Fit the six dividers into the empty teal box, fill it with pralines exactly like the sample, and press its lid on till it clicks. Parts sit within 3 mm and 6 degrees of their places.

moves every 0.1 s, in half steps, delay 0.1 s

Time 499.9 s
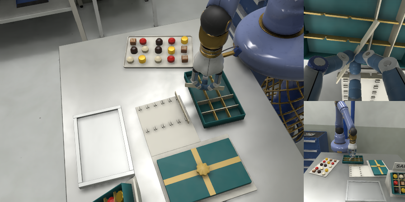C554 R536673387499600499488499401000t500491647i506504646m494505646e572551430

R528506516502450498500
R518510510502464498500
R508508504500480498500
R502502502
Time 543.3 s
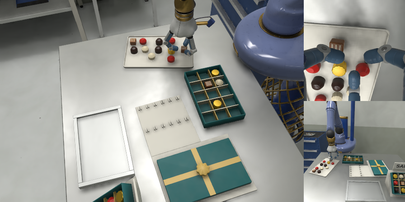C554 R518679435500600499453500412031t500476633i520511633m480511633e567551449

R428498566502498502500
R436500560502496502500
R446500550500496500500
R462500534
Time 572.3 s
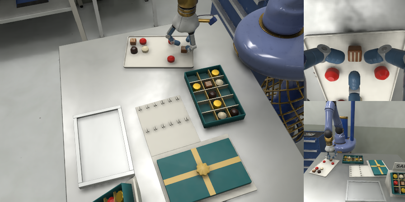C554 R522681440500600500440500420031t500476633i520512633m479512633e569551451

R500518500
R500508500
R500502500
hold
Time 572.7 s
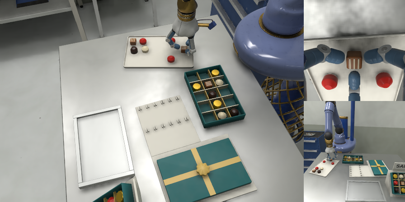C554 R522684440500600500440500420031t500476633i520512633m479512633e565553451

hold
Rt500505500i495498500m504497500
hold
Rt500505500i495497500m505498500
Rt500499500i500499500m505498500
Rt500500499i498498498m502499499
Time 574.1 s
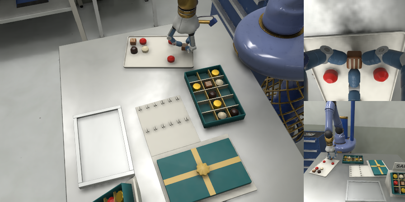C554 R523680439500600500440500420023t500480633i517510633m485509632e568551451

R528476446500488498500i490493494m506496496
R538486426500486498500
R544496414498486496500
R548500406498488496500i491494494m505496497
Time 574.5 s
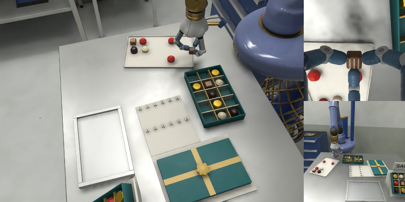C554 R530675426501600500448501415022t500480633i517510633m485508632e574548447

R550500404500488496500i490493493m507496496
R550500404498486496500t500508495i489492492m508495495
R548500402498486496500t500509494i488491491m509494494
R548500404498486498500
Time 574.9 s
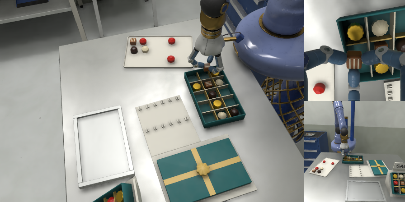C554 R541675405504600500456502410022t500480633i517510633m484508632e576548439

R550500404498486498500t500508495i490492492m507495496
R546500410498488496500t500509495i489491491m508495495
R538500420498488496500i488491491
R530502440496488496500t500509494m509494494
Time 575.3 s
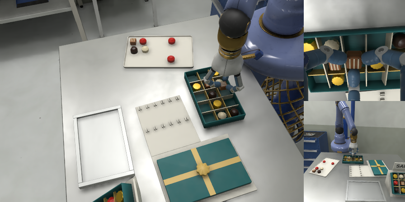C554 R551675385506600501465503406022t500480633i517510633m484508632e576550430

R522508462496490498500t500508495i490492492m507495496
R510510480498494500500t500507496i492493494m505496497
R502506492
R500502498
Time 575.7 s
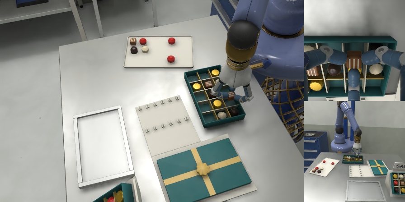C554 R555677378507600500471502404022t500480633i517510633m484508632e574552426

hold
hold
R500518500
R500534500500498498500
R500530500
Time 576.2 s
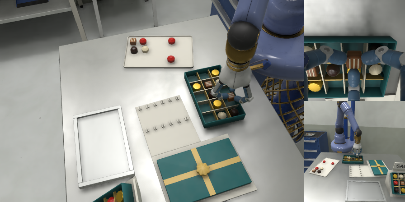C554 R555678378507600500471502404022t500480633i517510633m484508632e573553425

R498516500
R500506500
R500502500
Ri492492493m504497497
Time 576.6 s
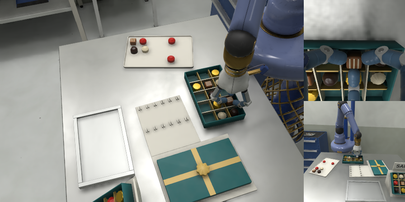C554 R555683378508600500472502404022t500480633i517510633m484508632e570555422

hold
Rt500505497i494494495m503497498
Rt500502499i498498499m501499500
Rt500499500i501500500m500501500
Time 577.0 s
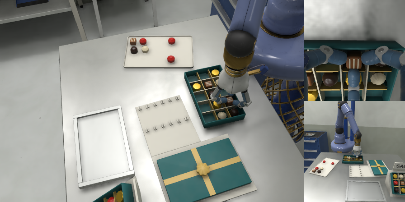C554 R555683378508600500472502404022t500479633i517510633m484508632e570555422

Ri501501500m499501500
Rt500498500i502501500m498501500
Rt500499500m497501500
Rm498501500
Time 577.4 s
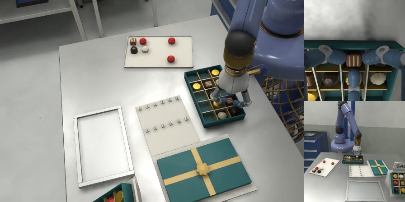C554 R555683378508600500472502404025t500478633i518511633m483509632e570555422

Rt500501500m499501500
hold
Rm500501500
hold
Rt500498499i502501499m498502500
R500494500
R500490500t500498500
R500484500
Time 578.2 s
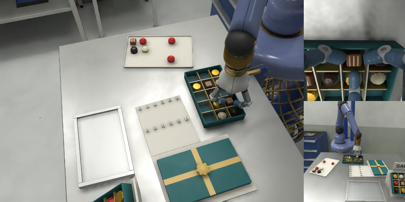C554 R555683378508600500472502404030t500477632i520512632m481511632e570555423

R498482502
R492484508
R482488518500498502500
R464492534500496502500
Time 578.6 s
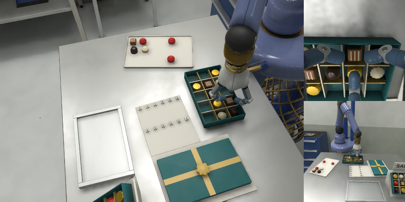C554 R554679378507600500472502404031t500477633i521512632m480512632e572553425

R450496548500496502500
R436498560500496502500
R428498568500496502500
R426498570500496502500
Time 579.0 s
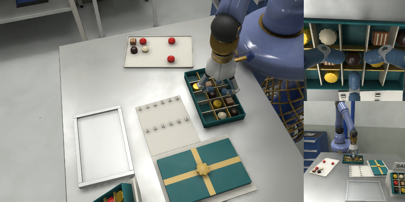C554 R544678388506600500475501403031t500476633i521512632m480512632e570552431

R426500572500496502500
R426500572502496502500
R426500570502496502500
R426500570500496502500
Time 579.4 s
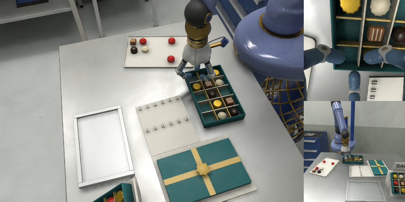C554 R527678403505600500478501402031t500476633i521512632m480512632e565554439

R426500570500496502500
R426498570500496504500
R426500570500496504500
R426500572502496502500
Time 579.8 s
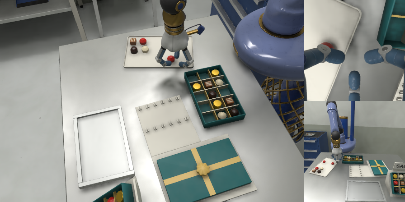C554 R511678418504600499481500402031t500476633i521512632m480512632e559557447

R426500572502496502500
R428500570500496504500
R426498570500496504500
R426498570500496502500
